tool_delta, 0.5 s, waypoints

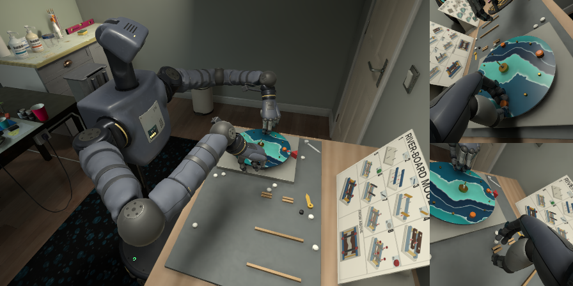R 93 613 592, 0 100 0, 93 0 36, 26, tips 15 27 124, 24 67 126, 6 67 125, -10 40 66, -21 39 60. L 195 672 885, 0 100 0, -2 0 100, 8, tips 14 -36 123, 24 -59 125, 6 -59 124, -10 -43 55, -22 -42 51. Base. Camera 742, -3 64 77, 100 5 0

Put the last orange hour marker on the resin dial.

R500500500500500500499t500501500r500500499l501500500 L500500501500500500509t500505500i500495500m500495500r500500500l501501501 B500500500
